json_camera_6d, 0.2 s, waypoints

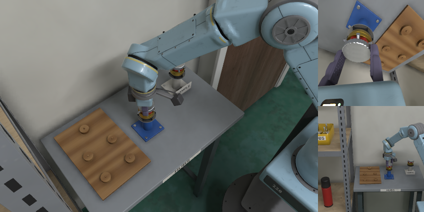R -39 13 828, 0 59 81, -6 80 -59, 49. Camera 805, 0 -59 -80
{"arm": {"position": [-0.039, 0.013, 0.828], "rotation": [0.998, 0.046, -0.033, -0.056, 0.804, -0.592], "gripper": 0.049}}

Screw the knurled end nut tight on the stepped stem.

{"arm": {"position": [-0.050, 0.011, 0.830], "rotation": [0.868, 0.403, -0.290, -0.496, 0.693, -0.523], "gripper": 0.040}}
